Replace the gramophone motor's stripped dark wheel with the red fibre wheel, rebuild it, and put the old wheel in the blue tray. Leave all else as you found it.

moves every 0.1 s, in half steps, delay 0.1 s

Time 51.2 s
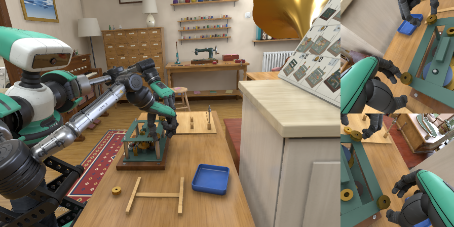C519 R487580414498600498584503555031t515524624i524570626m506570625r490540566l479539560e413560344 L495578469500600499426500568031t515476624i524430625m506431625r490460566l479461560e430549552

R454498532 L475498449i500501500m500499500
R453500564t501499500 L461498458m500499500e505486490
R453500574i501492499 L455498460t508496500
R492500559i500492499 L440496484t511491500i500499500
R545500534i500498499 L436498517t509489500
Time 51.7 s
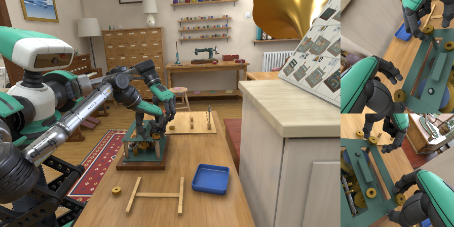C519 R478580425499600497584502554032t515524624i523570626m506572626r490540566l479539560e416561347 L488578460500600500426501568035t513480624i523431625m506430625r490460566l479461560e431547550

R558502502 L477500545t502497500
R543500471i500501500 L526502555t499500500
R533498453e489494485 L550500557
R533498445 L555500558m498508498
R503498444t493507499 L556502517t499501500m498511497
